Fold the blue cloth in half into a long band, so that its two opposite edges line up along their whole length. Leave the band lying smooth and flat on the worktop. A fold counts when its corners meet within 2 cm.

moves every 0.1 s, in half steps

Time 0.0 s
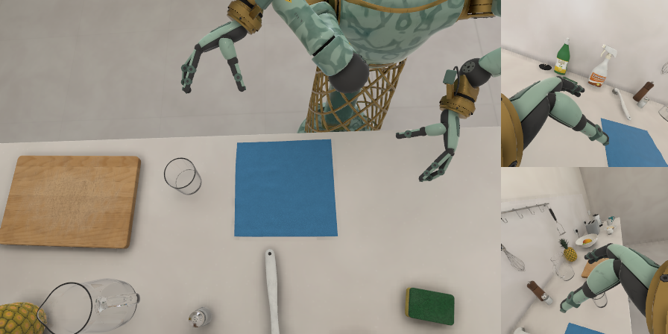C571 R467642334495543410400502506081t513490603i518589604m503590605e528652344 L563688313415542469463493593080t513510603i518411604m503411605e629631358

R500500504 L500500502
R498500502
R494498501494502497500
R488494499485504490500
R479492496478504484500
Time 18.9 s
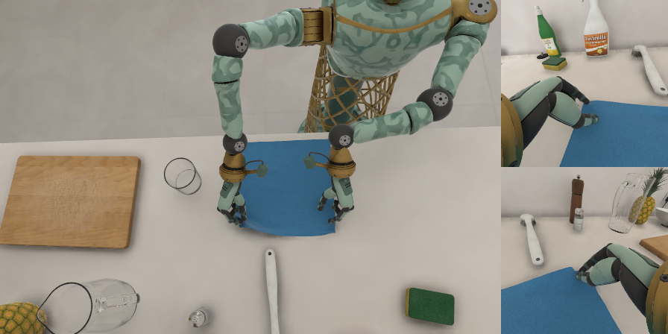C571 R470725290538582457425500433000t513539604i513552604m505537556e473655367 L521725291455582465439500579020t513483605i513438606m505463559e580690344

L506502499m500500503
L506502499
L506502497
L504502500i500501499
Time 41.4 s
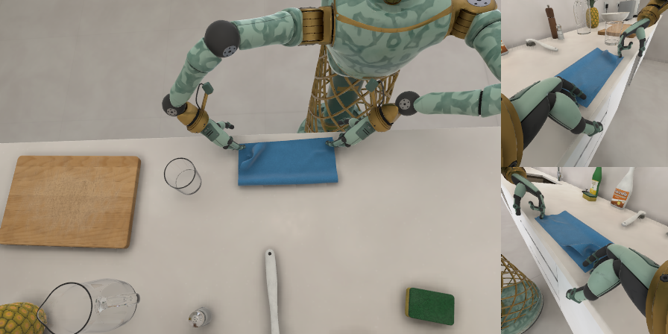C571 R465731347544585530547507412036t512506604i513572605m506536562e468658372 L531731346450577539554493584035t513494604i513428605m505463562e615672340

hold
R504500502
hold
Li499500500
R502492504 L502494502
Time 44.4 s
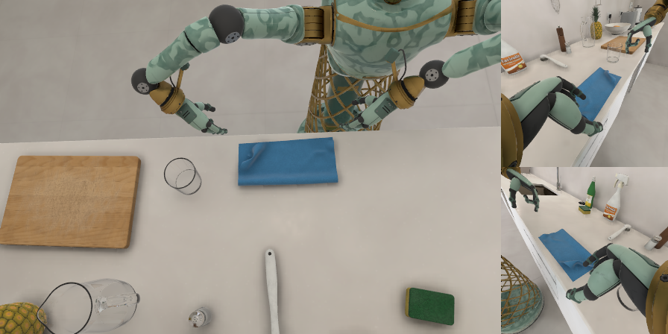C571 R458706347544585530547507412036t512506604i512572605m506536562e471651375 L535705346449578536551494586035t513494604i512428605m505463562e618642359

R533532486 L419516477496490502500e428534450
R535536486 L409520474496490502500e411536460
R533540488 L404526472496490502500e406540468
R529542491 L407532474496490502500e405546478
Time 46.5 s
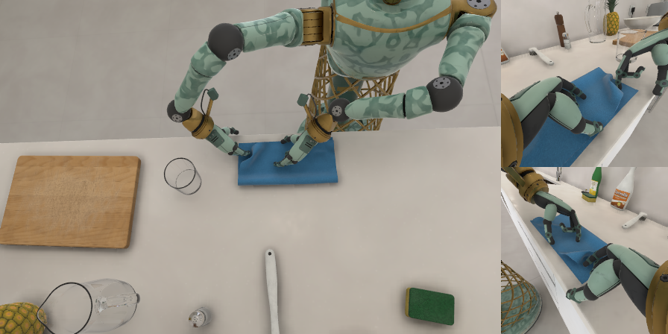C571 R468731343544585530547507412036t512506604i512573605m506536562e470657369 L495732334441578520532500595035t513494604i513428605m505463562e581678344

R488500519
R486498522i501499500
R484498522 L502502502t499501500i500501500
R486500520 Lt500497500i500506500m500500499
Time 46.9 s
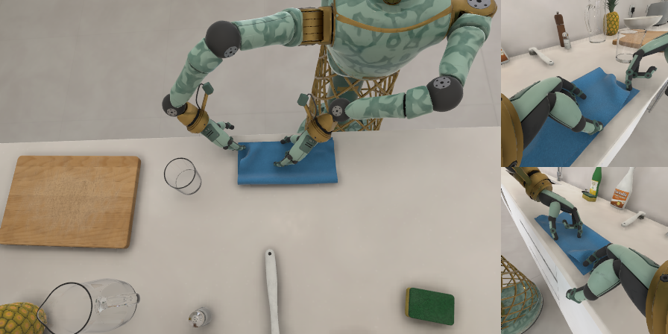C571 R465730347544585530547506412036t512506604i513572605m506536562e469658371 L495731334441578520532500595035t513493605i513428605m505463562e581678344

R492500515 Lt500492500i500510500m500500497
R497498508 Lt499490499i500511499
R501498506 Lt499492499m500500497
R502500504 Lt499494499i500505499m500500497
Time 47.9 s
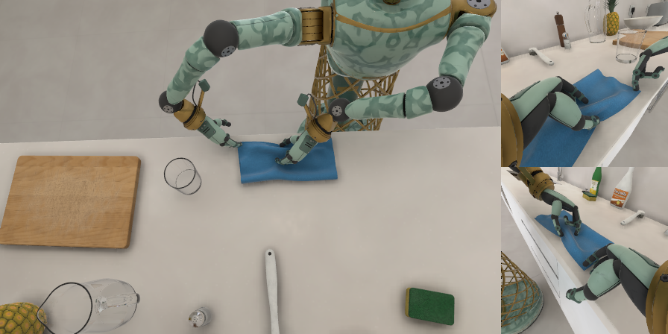C571 R463731349544585530547507412036t512506604i513572605m506536562e468658372 L495731334441578520532500595019t513483604i513440605m506463557e581678344

Lt499512500i500486500m500500505
Lt499511500i500487500
Lt499509500i500490500
Lt499507500i500493500
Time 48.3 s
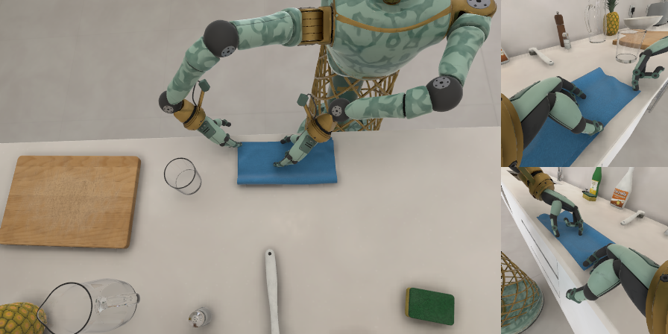C571 R463731348544585530547506412036t512506604i512572605m506536562e468658372 L495732334441578520532500595037t514495605i513426606m505463562e581678344

Li499495499
Li499496499
Lt500492500i500506500
Lt500482499i501516500m500500498
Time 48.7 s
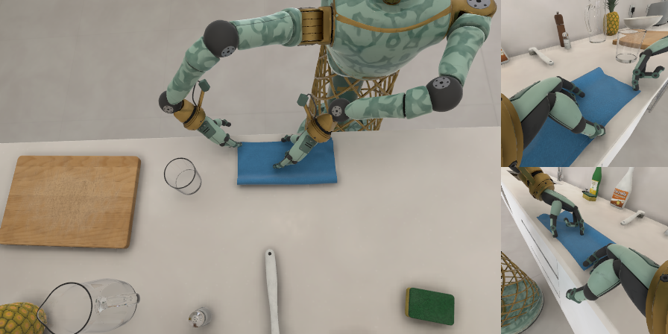C571 R463731348544585530547506412036t512506604i512572605m506536562e468658372 L495732334441578520532500595043t513498605i513422605m505463562e581678344

Lt501472497i502526499m500500497
Ri500499499 Li501521498
Lm500500497
Lt499496500i499503499
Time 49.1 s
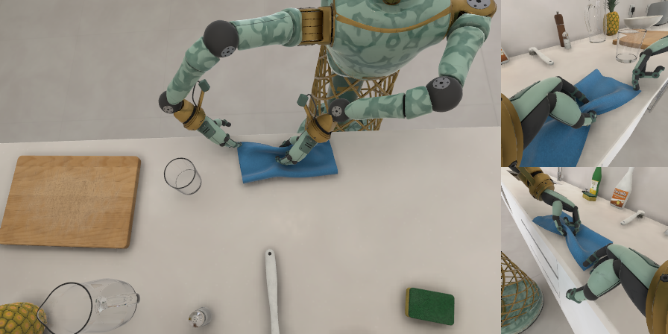C571 R463731348544585530547507412035t512506604i513571605m506536562e468658372 L495732334441578520532500595005t514472602i514447604m506463559e581678344

Lt499501501i499498500m500500497
Li499497501
Ri500500501 Lm500500498
Lt497515501i504491501
Ri500500501 Lt496521501i504486501
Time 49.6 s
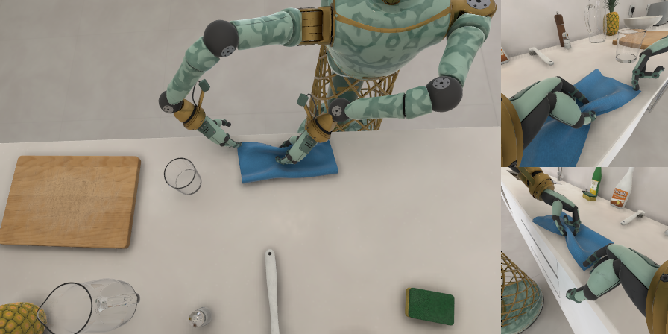C571 R463731349544585530547507412035t512506604i513572605m506536562e468658372 L495732334441578520532500595009t513475603i514443605m506463556e581678344

Lt497522501i504486501
Lt497518499i502489500
Ri500501500 Lt497513499
Lt496510498
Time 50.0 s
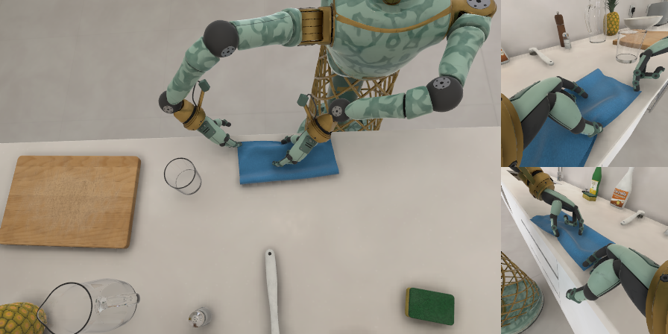C571 R463731348544585530547507412035t512506604i513571606m506536562e468658372 L495731334441578520532500595038t512496604i518428605m506463556e581678344

Lt496509499
Lt496505499
Ri500501499
Lt496502500
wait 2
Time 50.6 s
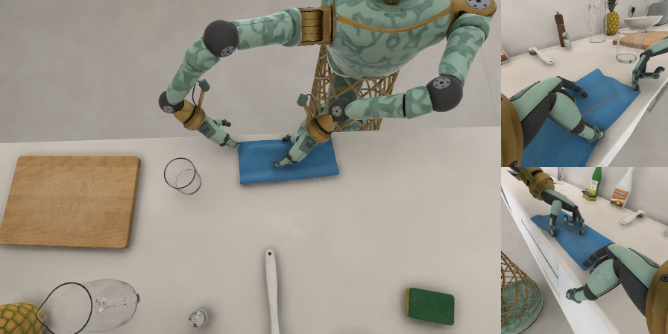C571 R463731348544585530547507412036t512506604i513572605m506536562e468658372 L495731334441578520532500595044t511502604i518427605m506463556e581678344

R504494504 L504494504
R502490504i500500501 L505486506
R502484504 L509470505
R502476504 L517454506
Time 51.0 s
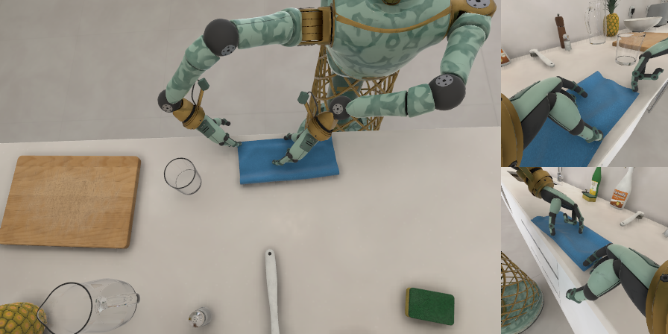C571 R463729349544585530547507412036t512506604i513573605m506536562e468657373 L495728334441578520532500595045t507503604i518427605m506463556e582675344

R500468504i500499500 L531444511
R498462504 L548438513
R496456502 L568436516
R492452503 L585442521
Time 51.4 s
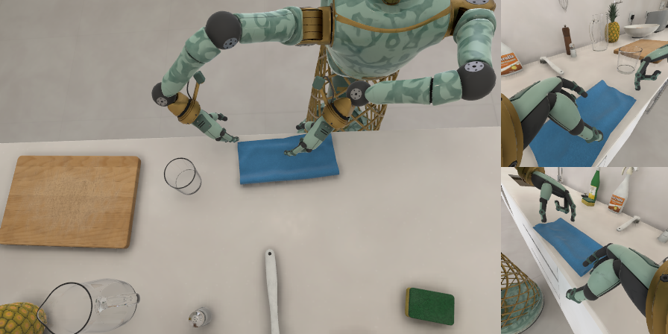C571 R461721349544585530547507412036t512506604i513572605m506536562e470653374 L505714336441578520532500595045t507503603i518427605m506463555e592664344

R489452505 L595452522
R485454508e500500498 L601462521e595472507
R483456506 L603472519
R480458504 L602482515
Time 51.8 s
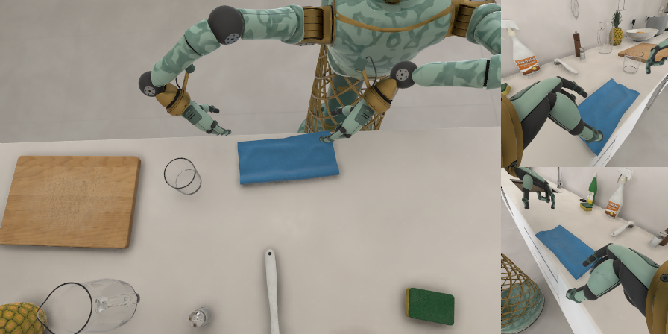C571 R458710349544585530547507412036t512506604i513572605m506536562e471651375 L527705340440578520532501595045t507503603i518427605m506463555e614656346

R481466506 L590490512
R485474506 L571494508
R489482505 L549498505
R494490505 L528502503
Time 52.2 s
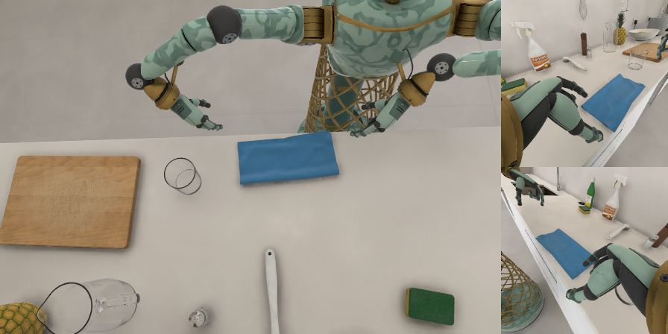C571 R454704350544585530547507412036t512506604i513572605m506536562e469653376 L543703341440578520532501595045t507503603i518427605m506463555e630655352

R498496502 L514502502
hold
hold
hold
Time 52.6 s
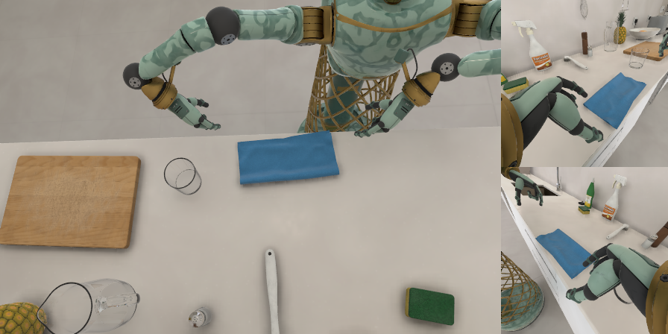C571 R453703350544584530547507412036t512506604i513572605m506536562e469653376 L544703341441578520532500595045t507503603i518427605m506463555e632655353

R513500494502506502500 L492502497502498500500
R524500481504514502500 L477502489504496500500
R540502461504522500500 L455506475506494499500
R554508446504526500500 L436510465508494499500e426508466
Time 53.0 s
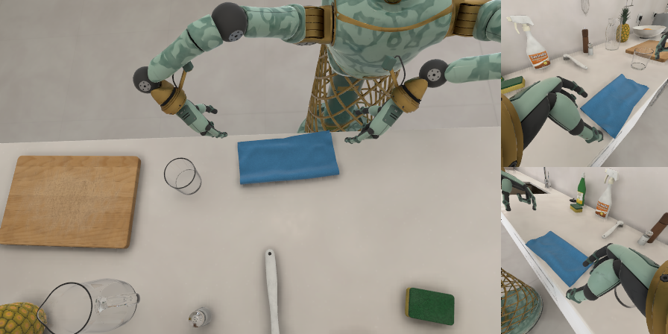C571 R459704343548584527535510407036t512506604i513572605m506536562e473649374 L536704337441578521529496596045t507503603i518427605m506463555e625654350

R560516439506526499500 L425518460508494499500
R562524439506526499500 L425526460508492499500
R558536443506528499500e538496464 L430540464508492499500
R553550450506528499500 L438552469508492499500
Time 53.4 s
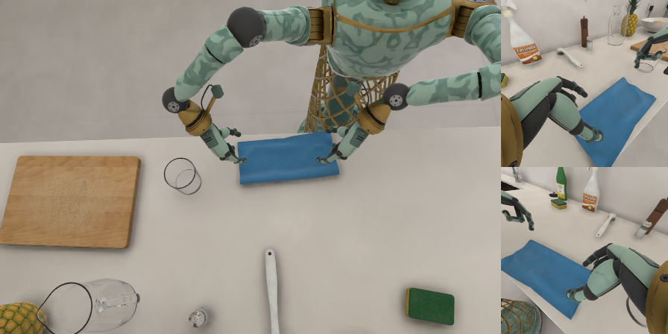C571 R472711329553582521516515402035t512506604i513572605m506536562e482645368 L520712328441577524524489596045t507503603i518427605m506463555e607659344

R542564461504528500500 L455566477506492499500
R529570475504526500500 L470572485506492499500
R515556490504522500500 L485558496506494499500
R506538499504518502500 L496538500504496500500
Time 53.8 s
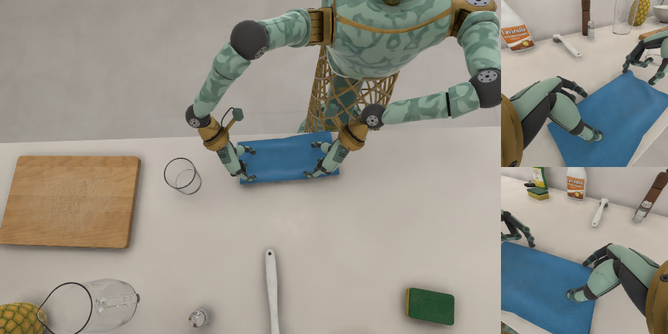C571 R477724323557581514498519402035t512506604i513572605m506536562e483648363 L513725325441577525519483597045t507503603i518427605m506463555e597668341

R504528504502510502500 L502528504
R504522504 L504524504
R502518502 L504520504
R502514502e496516486 L502516502
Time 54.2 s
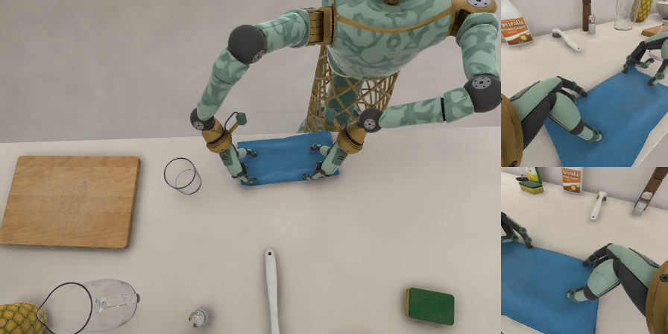C571 R477729323557581513495519402035t512506604i513572605m506536562e482650362 L513730325441577525519483597045t507503603i518427605m506463555e596672340

R502506502 L502510502
R502502502 L502504500
R502500498 L504500496
R502500496 L503500492
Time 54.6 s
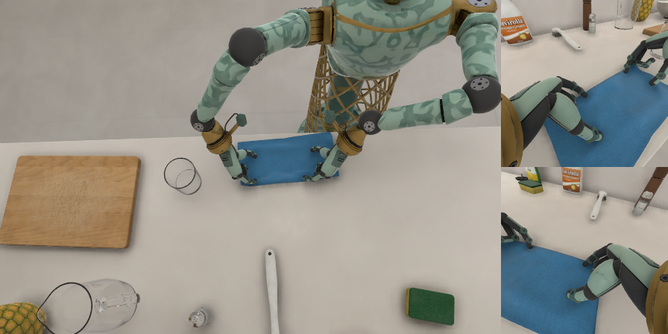C571 R477730323556581513495519402035t512506604i513571605m506536562e482651361 L513731324441577525519483597045t507503603i518427605m506463555e595673340

R504502496 L503500490
R504500496 L503500492
R502500498 L502500496
R502498500i499502500 L502498500
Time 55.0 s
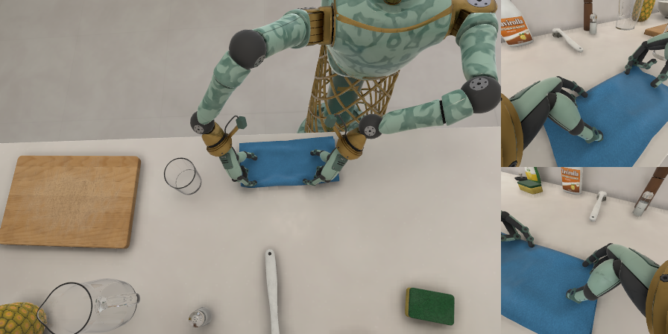C571 R477730322557581513495519402035t512506604i513571605m506536562e482652360 L513731322441577525519483597045t507503603i518427605m506463555e595673340

R502490502 L502490502
R502478504i499502500 L504478504
R501458506 L509458507e506480503
R499438510i501500500 L513438511
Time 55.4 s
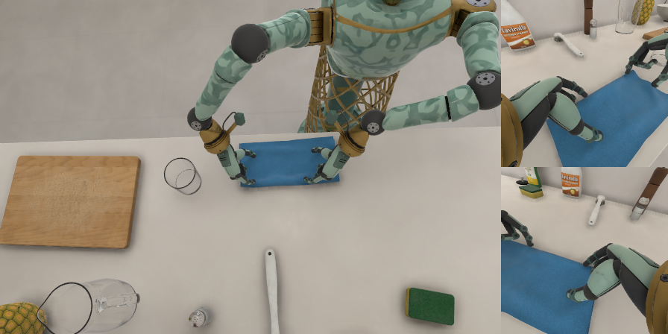C571 R476723322556581513495519402036t512506604i512573605m506536562e484649362 L514724322441577525519483597045t507503603i518427605m506463555e597669341

R494418519 L528422515
R485406530 L543412521
R475408545e511472529 L562420531502500500500
R466420556e501480530 L575436538
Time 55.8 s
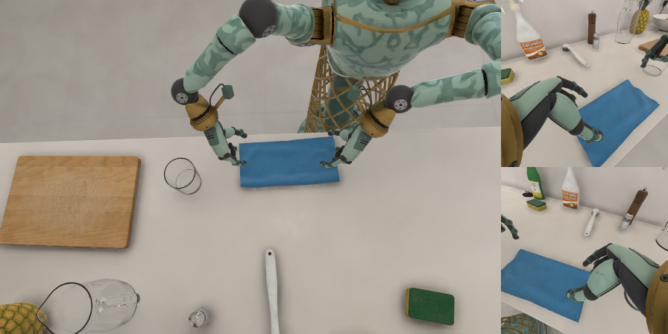C571 R471703329556582513495519402036t512506604i513572605m506536562e488640369 L525706327441577525518483597045t507503603i518427605m506463555e607657345

R461440563e487490532 L581456539
R459460563e482500522 L578476535500500500500
R467480550e484506504 L559490528
R479494532500500500500e488508497 L536498518
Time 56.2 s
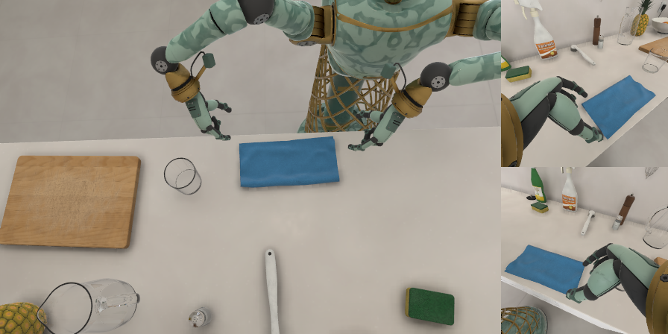C571 R464695341556582513495519402036t512506604i513572605m506536562e486638375 L539700333440576524518483597045t507503603i518427605m506463555e623652351

R492500515 L517502508
hold
hold
hold
hold
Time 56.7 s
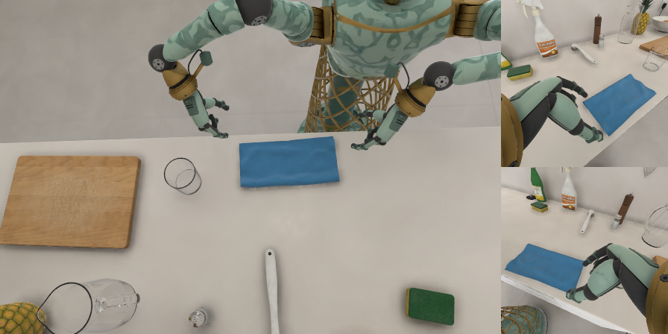C571 R463696342557581513495519402036t512506604i513572605m506536562e486639375 L540701334441577525518483597045t507503603i518427605m506463555e625652352

R502500504
hold
hold
hold
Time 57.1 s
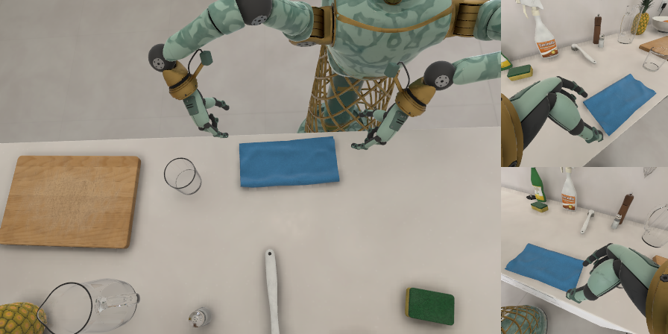C571 R463696342556581513495519402036t512506604i513572605m506536562e486639375 L540701334441577525518483597045t507503603i518427605m506463555e625652352

hold
hold
hold
hold
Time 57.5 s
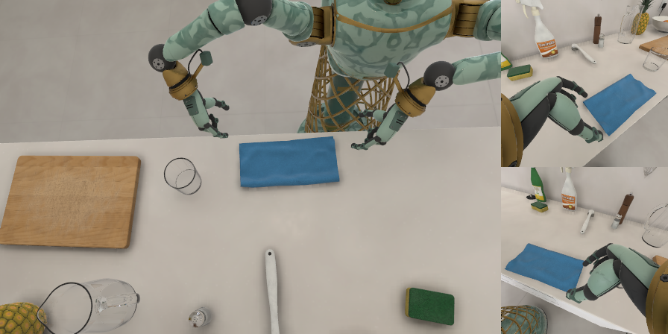C571 R463696342557581513495519402036t512506604i513572605m506536562e486639375 L540701334441577525518483597045t507503603i518427605m506463555e625652352

done
